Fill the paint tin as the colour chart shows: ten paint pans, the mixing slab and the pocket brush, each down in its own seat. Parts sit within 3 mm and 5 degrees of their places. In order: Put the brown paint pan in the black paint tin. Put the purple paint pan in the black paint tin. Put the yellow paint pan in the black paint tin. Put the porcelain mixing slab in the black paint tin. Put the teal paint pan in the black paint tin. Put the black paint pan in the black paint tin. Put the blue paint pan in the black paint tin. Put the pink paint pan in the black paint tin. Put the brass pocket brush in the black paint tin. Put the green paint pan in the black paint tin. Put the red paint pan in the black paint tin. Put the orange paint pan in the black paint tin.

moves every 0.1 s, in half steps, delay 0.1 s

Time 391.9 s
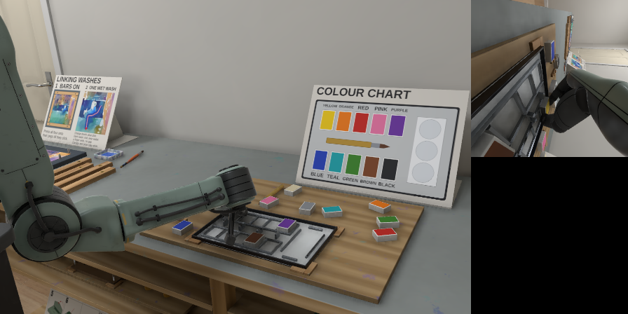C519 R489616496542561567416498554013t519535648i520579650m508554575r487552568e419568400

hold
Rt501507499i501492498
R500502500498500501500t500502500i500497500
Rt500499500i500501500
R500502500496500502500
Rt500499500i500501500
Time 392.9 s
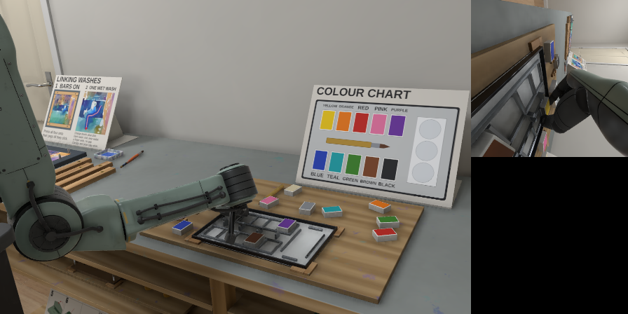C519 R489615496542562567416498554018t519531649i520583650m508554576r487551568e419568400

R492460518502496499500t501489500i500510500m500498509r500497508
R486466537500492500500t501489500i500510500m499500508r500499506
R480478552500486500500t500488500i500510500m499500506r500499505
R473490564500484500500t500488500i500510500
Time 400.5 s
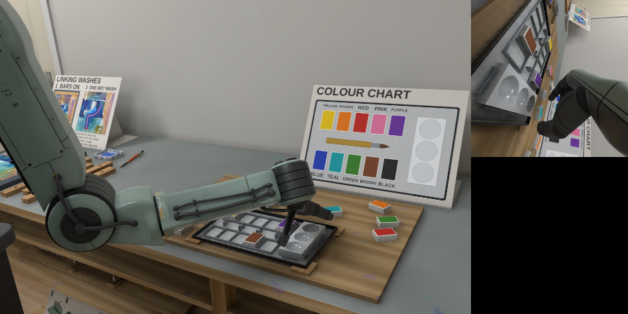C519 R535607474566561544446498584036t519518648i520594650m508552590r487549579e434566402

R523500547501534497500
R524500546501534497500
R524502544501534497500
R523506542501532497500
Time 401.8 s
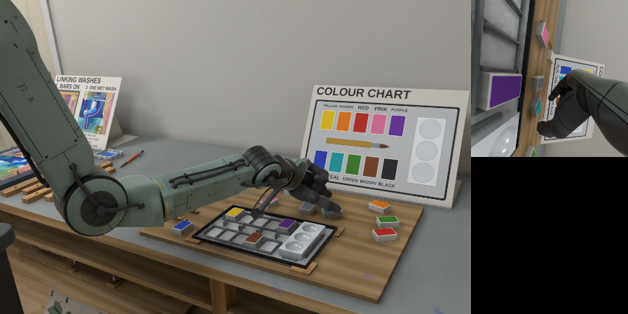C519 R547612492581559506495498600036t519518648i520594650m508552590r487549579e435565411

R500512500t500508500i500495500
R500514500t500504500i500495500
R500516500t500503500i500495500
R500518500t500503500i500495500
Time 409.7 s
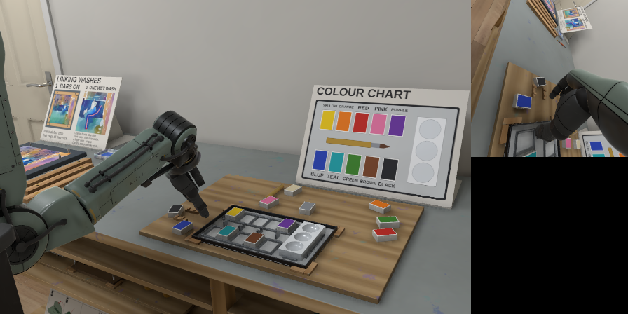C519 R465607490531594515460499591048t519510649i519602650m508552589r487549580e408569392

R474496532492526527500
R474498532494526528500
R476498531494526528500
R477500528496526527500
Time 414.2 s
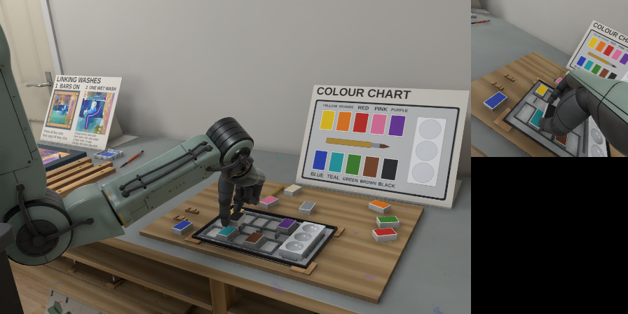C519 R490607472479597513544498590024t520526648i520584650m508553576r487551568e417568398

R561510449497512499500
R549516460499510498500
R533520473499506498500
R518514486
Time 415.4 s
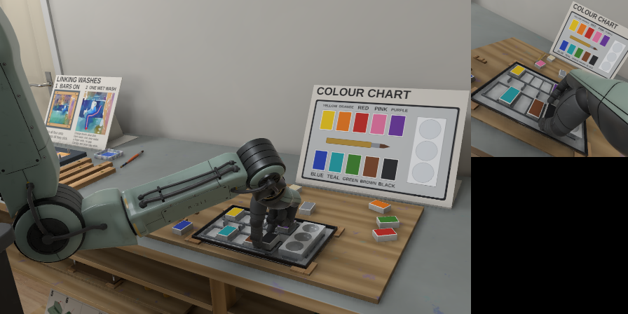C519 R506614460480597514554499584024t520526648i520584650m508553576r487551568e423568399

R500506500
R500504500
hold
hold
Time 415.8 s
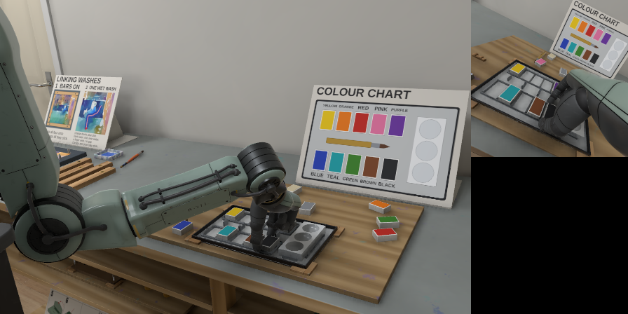C519 R506616459480597513554499584024t520526648i520584650m508553576r487551568e423568399

Rt500505499i500495499
R500500500503500501500t500499500i500499500
Ri500501500
R502502499501500502500
R502502499502500504500t500499500i500501500
R500498500i500501500
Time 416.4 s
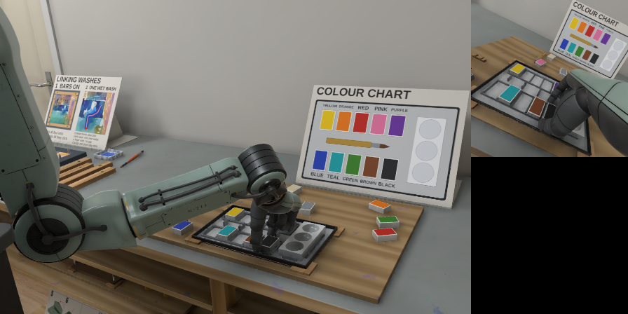C519 R506616459479597515554499584026t520524648i520585650m508553576r487551568e423568399

R500490500499500498500t500497500i500504500
R498480501497500495500t500497500i500504500
R491468505494500494500t500498500i500504500m500499504r500499503
R484462508494500492500m500500507r500499506
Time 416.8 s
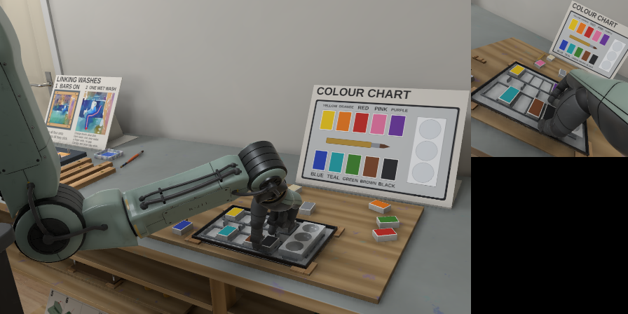C519 R506614459481597514554498584030t519522648i520589650m508553576r487551568e423568399

R472468515491500487500m500499508r500498508
R459478522488502482500m500500507r500499507
R447488528485502476500m499500506r500499505
R442496531483500473500r500500503
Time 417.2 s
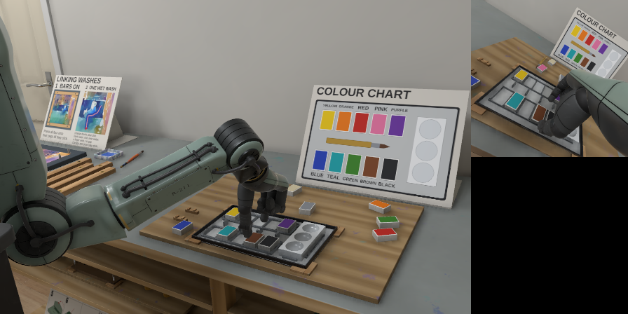C519 R499607463493600506555499584031t519521648i520591650m508552586r487548577e413569396

R442500531482500471500r500500502
R445502529483500473500
R451502526485500476500
R452502525486502478500
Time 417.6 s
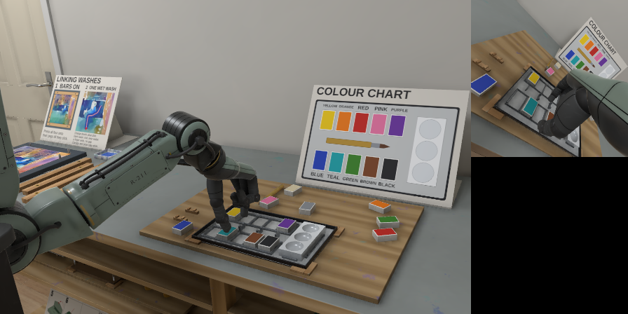C519 R489607468512599493555499584032t519521648i520591650m507552589r487548579e405568390

R451502524486502478500
R454502524486500478500
R454502524486500478500
R454504524484500479500
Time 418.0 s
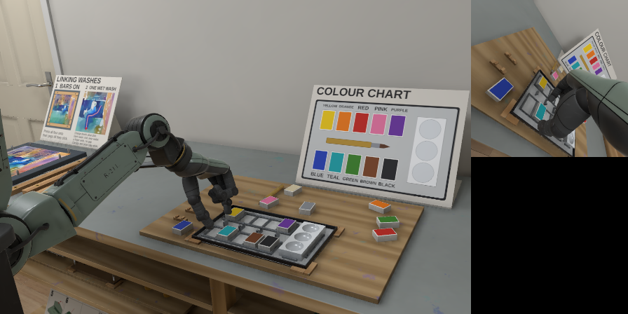C519 R478607474531593481556498583032t519521648i520591650m507552589r487548580e405568384

R454504524484500479500
R452502525486500478500
R449504527483500477500
R447506528482502475500
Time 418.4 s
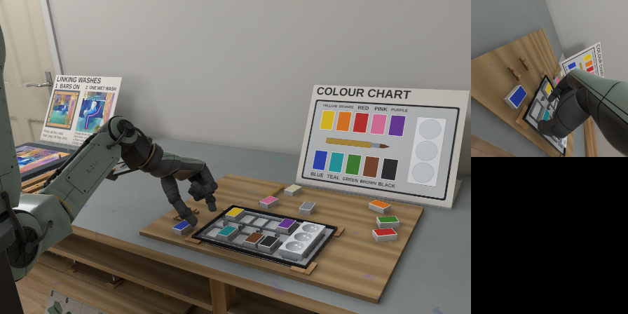C519 R468607479547584471556498583032t519521648i520591650m507552589r487548580e410568386

R449510527482502475500
R451514526483500477500
R459520522485500481500
R472524515491502487500
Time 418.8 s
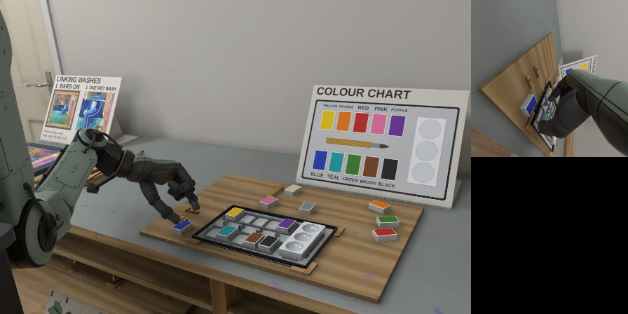C519 R458609484561569461556498583032t519521648i520591650m507552589r487548580e412569395

R484518508494502494500
hold
hold
hold
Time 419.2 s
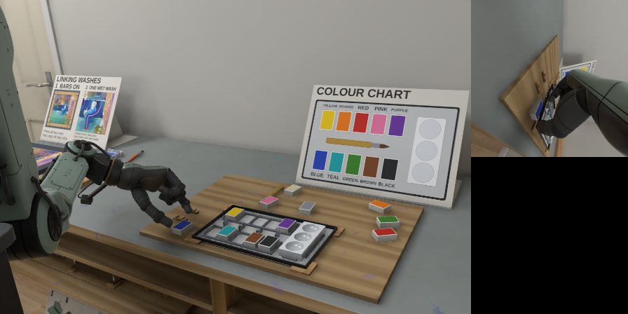C519 R455611486564564457557498582032t519521648i520591650m507552589r487548580e412569398

R500514500
R501528502
R501528502
R500520500
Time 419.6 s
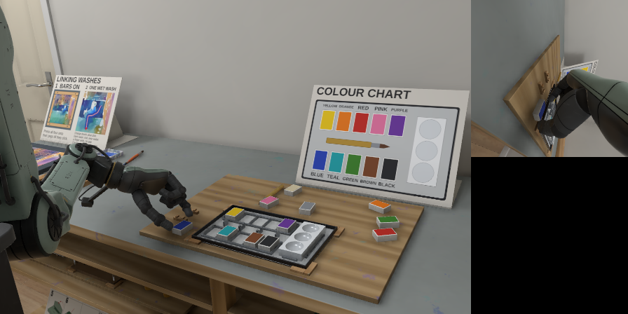C519 R455615486564564457557498582032t519521648i520591650m507552589r487548580e411569398

hold
hold
hold
R500502500t500503500i500497500
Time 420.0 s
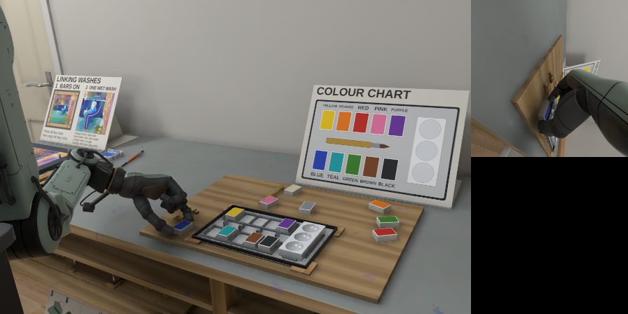C519 R455617486564564458557498582032t519521648i520591650m507552589r487548580e411569398

Rt500507500i500494500
Rt500510500i500491500
Rt500500501i500499500
Rt500502499i500496499m500500499r500500499
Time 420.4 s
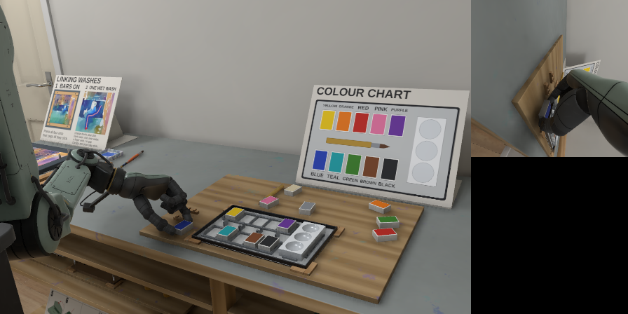C519 R455617486564564458557498582024t519527649i520587650m507552589r487548580e412569398

Rt501506499i501492499m501500496r500500496
Rt501509498i501492498
Rt501510499i501491499m500500496r500500496
Rt501511498m500500496r500500497
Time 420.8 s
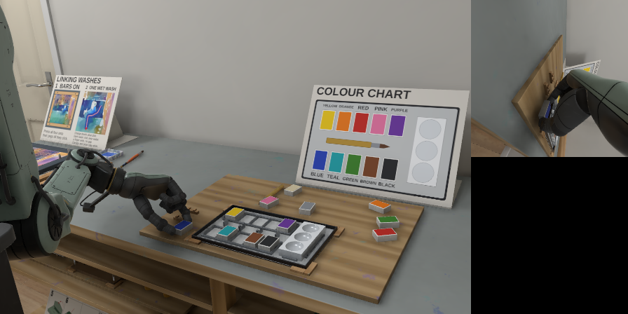C519 R455617486564564458557498582023t520526648i520585649m508552585r487548576e412569398

Rm500500496r500500497
Rt501509498i501490498m500500496r500501497
R500494500
R500482500t500509499m500500496r500501497
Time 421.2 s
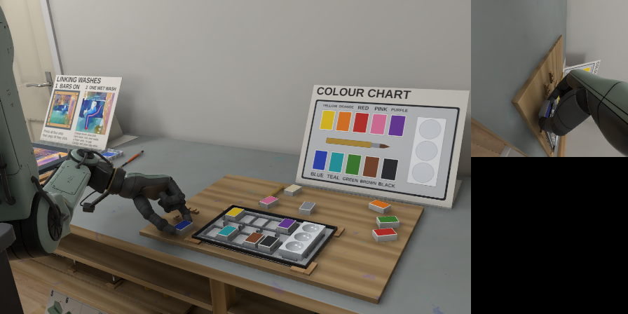C519 R455617486564564458557498582023t520527648i520585650m508552580r487549572e412569398

R504472498
R512464496m500501498r500501497
R528466489
R549476481500498500500
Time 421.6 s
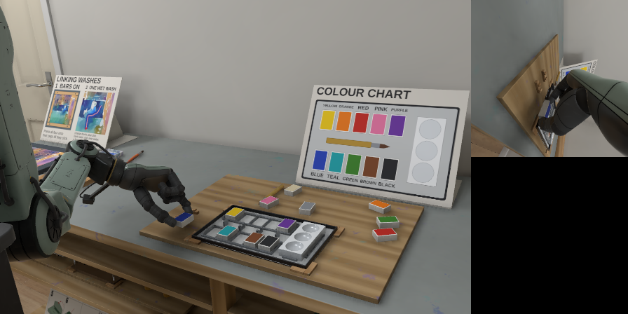C519 R457611485564565458556498583023t519527649i520585650m508553577r487550568e412569397

R562488476499496498500m500501499r500501499
R567500473499494498500
R558508478
R540516486
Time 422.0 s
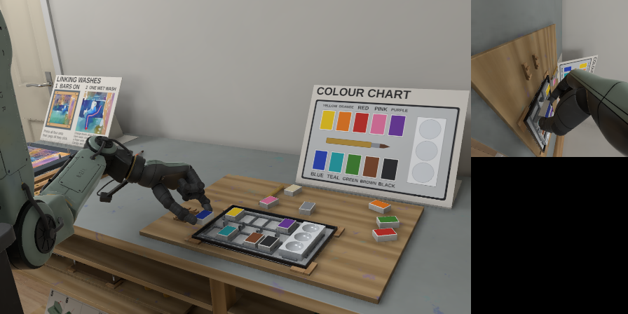C519 R472609480565565459554499584024t519527649i520585650m508554576r487551567e411569390

R523514492502498499500
R510508497
hold
hold
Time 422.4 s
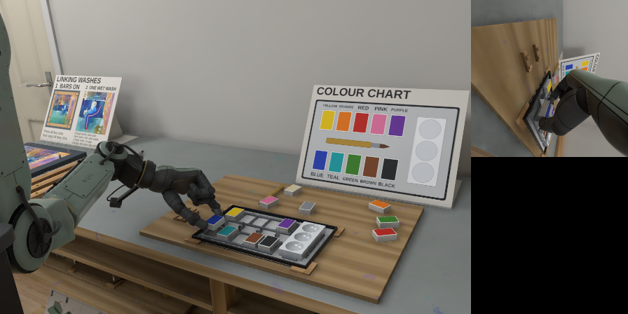C519 R475611479565565460553499585024t519527649i520585650m508554576r487551567e411568389

R498512501
R498524501500498500500
R501524502
R500516500
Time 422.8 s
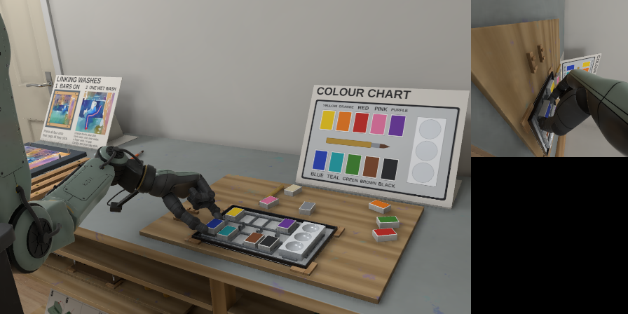C519 R475615479565565461553499585024t519527649i520585650m508554576r487551567e411568389

R500510500
R500506500
R500506500
hold
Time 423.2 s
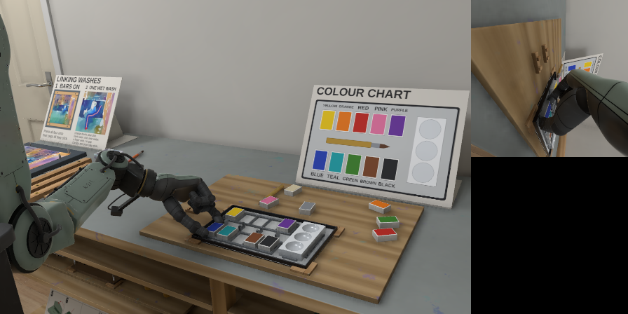C519 R474616479565565461553498585024t519527649i520585650m508554576r487551567e411568389

hold
Rt501507499i501493499
R500500500501500502500t500502500i500498500
Rt500499500i500501500
R502502499501500502500
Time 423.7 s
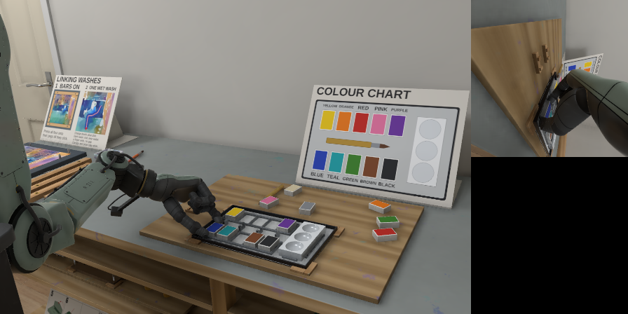C519 R474617479565565461553498585025t519526649i519586650m508554576r487551567e411568389

R502500499502500504500t500499500i500501500
Ri500501500
R500490500499500498500t500497500i500503500
R501480502497500495500t501492500i500508500m500499504r500499504
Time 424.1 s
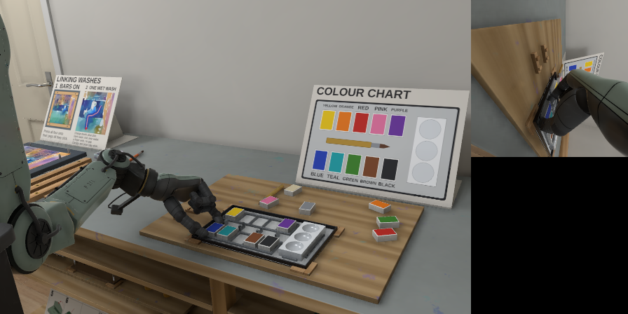C519 R475617479564567462553499585026t518525649i520586650m508554576r487551567e411568389

R509468509498502496500t501489500i500512500m500499507r500499506
R520462516499504498500t501489500i500513500m500500507r500499506
R538466532497508499500t500492500m500500507r500499506
R555478548499510498500m500500506r500499506
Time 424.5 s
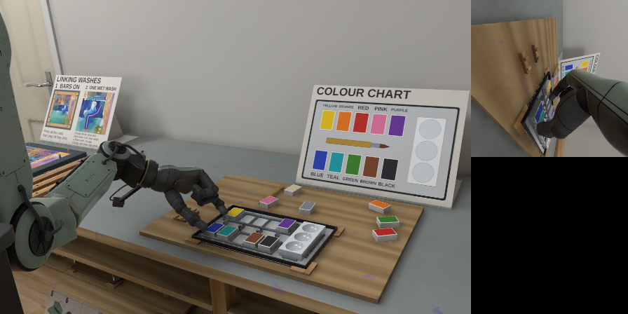C519 R478609481565564459554498584045t519513649i520600650m508553583r487550574e412569395

R569490561498512496500m500499505r500499505
R576498566498514496500
R579498571498514496500
R578500570498514496500
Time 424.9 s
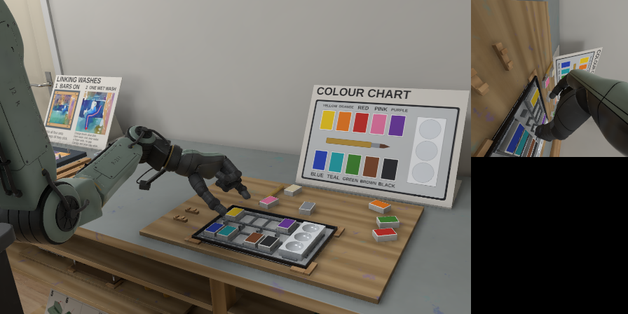C519 R493607494561562451563499578048t519510649i520602650m508552589r487549579e418566417

R573504565499512498500
R567510557501510497500
R553518544501508497500
R536522533499506498500
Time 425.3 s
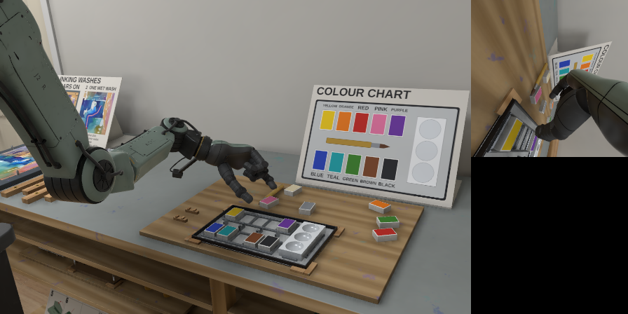C519 R507608506558560445570499572048t519510649i520602650m508552589r487549579e426560434

R519516519
Rm500500501
R499502498
hold
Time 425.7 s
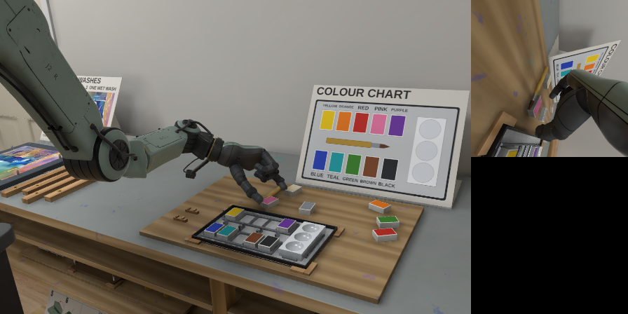C519 R512611511556559443572499570048t519510649i520602650m508552589r487549579e430556442

R500502500t500501500i500498500
R500514500t500505500i500495500
R499526498t500508500i500492500
R499526498t500510500i500490500
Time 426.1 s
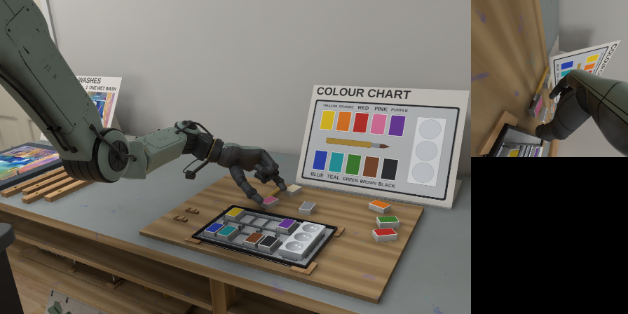C519 R512614510557560443572499570044t519513649i520598650m508552590r487549579e430556442

R500520500503500501500t500511500i500489500
R500512500t500510500i500489500
R500504500500500500500t500510500i500490500
Rt500509500i500495500
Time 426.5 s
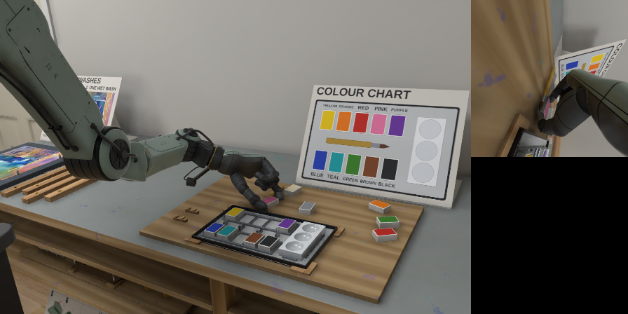C519 R512617510556560444572498570026t519524649i520587650m508552590r487549579e430556442

Rt501501499i501497499m500500499
Rt501504498i501493498m500500497r500500498
Rt501507498i501489498m500499496r500500496
R500498500t501509498i501491498m500500496
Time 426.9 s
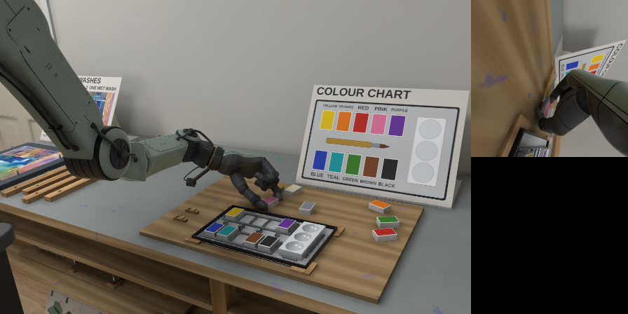C519 R512617510557560443572498570024t519525648i520584650m508552588r487549578e430555443

R500488500t501511498i501491498m500500496r500500497
R499478498i501491498m500500496r500500497
R499468489500498500500m500500496r500500497
R498462476500494500500m500500496r500501497
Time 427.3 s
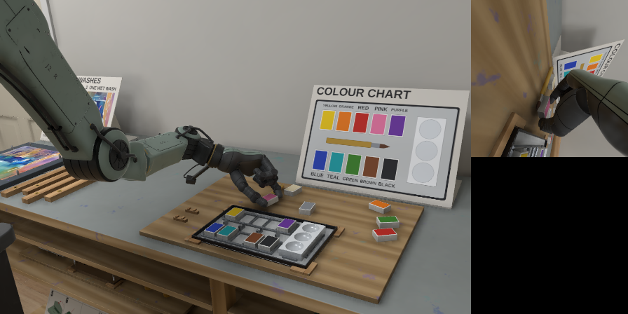C519 R512614510557560444571498570023t520526648i520584650m508552582r487549574e429557440

R501468454500490500500m500500496r500501497
R501480434500486500500
R501488420499484498500m500501497r500501497
R500498407499480498500
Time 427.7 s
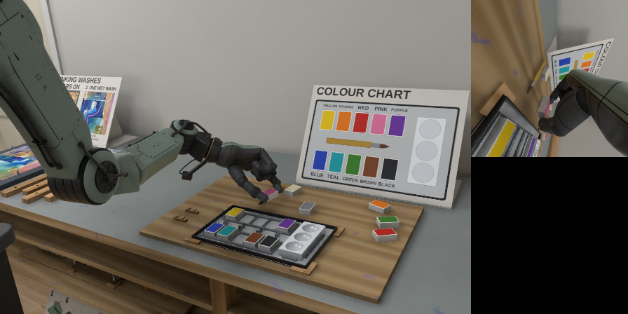C519 R512608499561561450565498576023t520526648i520584650m508552578r487550570e424565422

R500510407500480500500
R500520428499484498500t500510499m500501499r500501499
R501522454499490498500
R500514479
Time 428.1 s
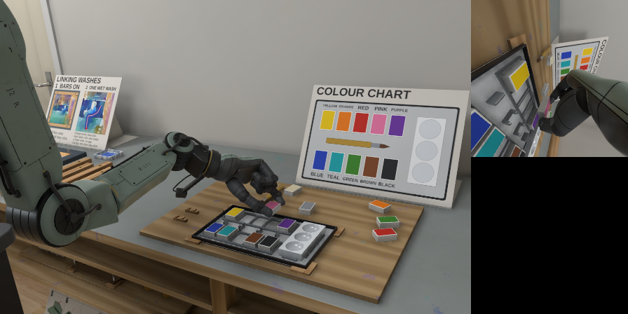C519 R512610482568560458554498584024t519526649i520584650m508554576r487551568e417568404

hold
hold
hold
R500512500
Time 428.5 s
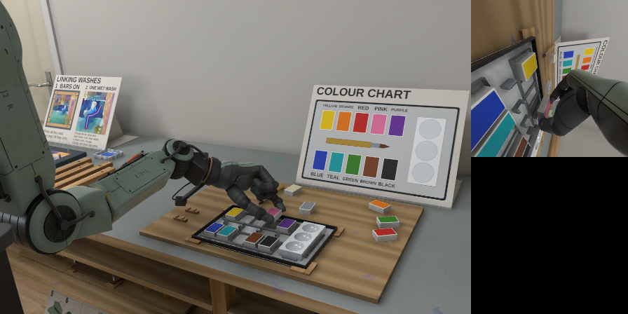C519 R512611481568560459553498585024t519526649i520584650m508554576r487552568e416568403

R503524501
R503524501500498500500
R501516502
R499512498
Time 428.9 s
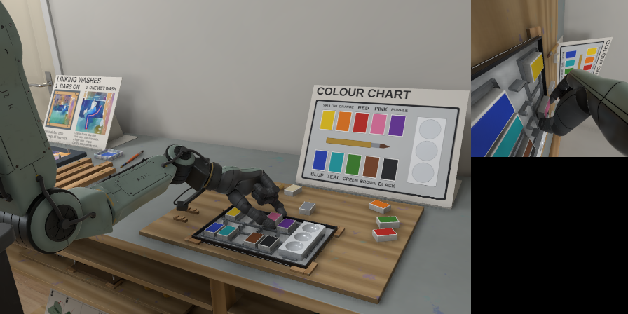C519 R513616481569560459553498585024t519526649i520584650m508554576r487552568e417568404

R500506500
R500504500
hold
hold
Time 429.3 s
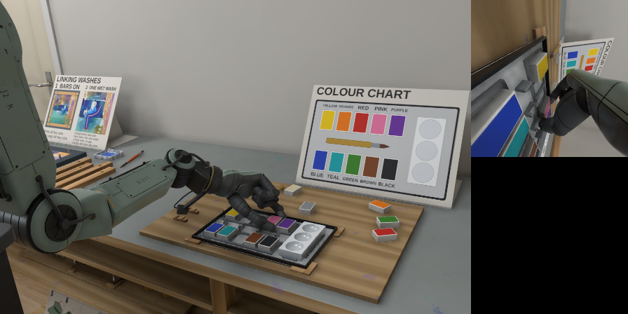C519 R513617481569560459553498585024t519526649i520584650m508554576r487552568e417568404

Rt501508499i501493499
R500500500501500502500t500503500i500498500
Rt500499500i500501500
R500500500501500502500
R500500500501500502500t500499500
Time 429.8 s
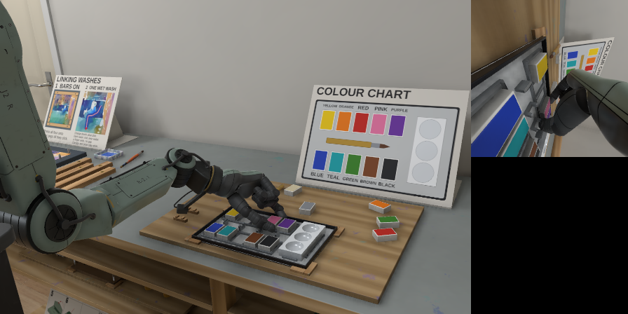C519 R513617481568561459553498585026t518525649i520585650m508554576r487552568e417568404

R502498499501500502500i500501500
R500490500500500500500t500497500i500503500
R500480500498500496500
R500464500t501498500i500502500m500499503r500499502
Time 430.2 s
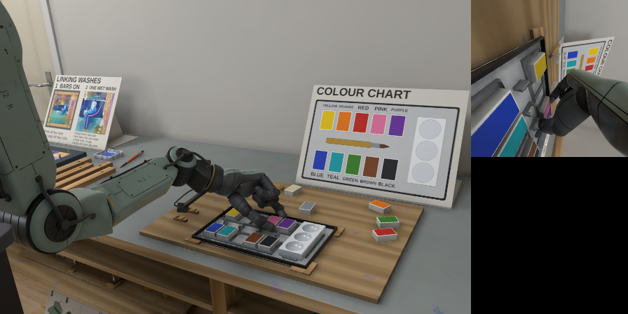C519 R513615481568561460552498585029t518522649i520587650m508554576r487552568e416568404

R500454500t501500500i500501500m500499507r500498506
R498468501i500501500m500500507r500497508
Ri500501500m500500507r500498508
Ri500501500m500500507
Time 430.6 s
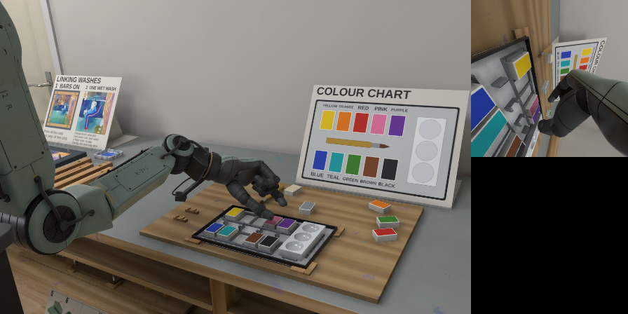C519 R513608481568561459552498585030t519521649i520589650m508553582r487549574e416568403

Rr500500503
Ri500501500
Rt500497500i499506501
Rt500486502i499517502
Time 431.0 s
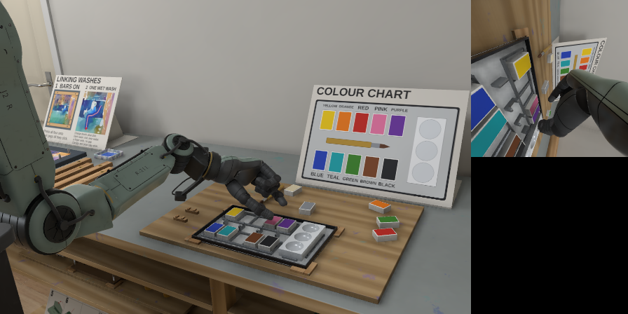C519 R513608481568561459553498585031t519522649i520590650m508553589r487548579e416568403

Rt500476501i500523501
Rt501473498i501526497m499500501r500500501
Rt501480497i501518497
hold
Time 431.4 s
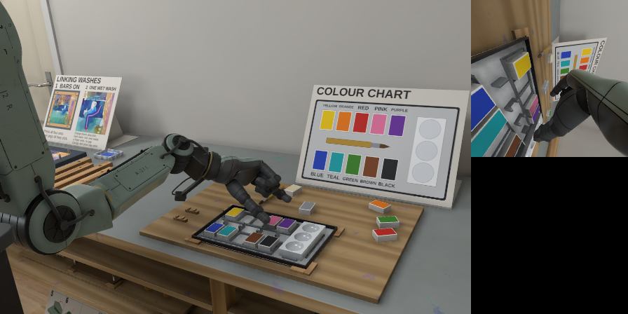C519 R513608481568561459553498585067t519498650i519616651m508553589r487548579e416568403

hold
hold
hold
R501500506502506504500t500501501i500498501
